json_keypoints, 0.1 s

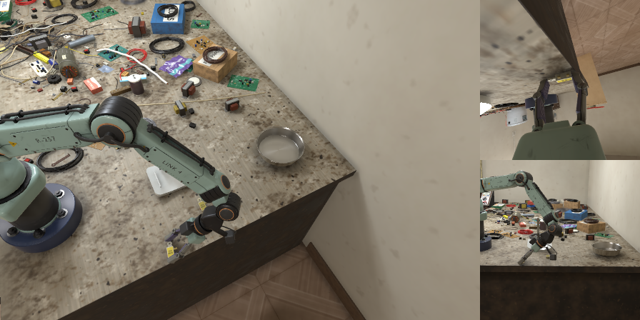R 25 -339 18, -37 59 -72, -84 -54 0, 41. Camera -155 -532 681, 59 13 -80, 28 -96 5
{"arm": {"points": [70.1, -409.6, 104.6, 51.1, -322.9, 18.2, -0.8, -355.9, 18.3]}}

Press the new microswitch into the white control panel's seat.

{"arm": {"points": [91.9, -411.8, 134.6, 68.8, -327.8, 48.2, 25.2, -355.5, 48.3]}}
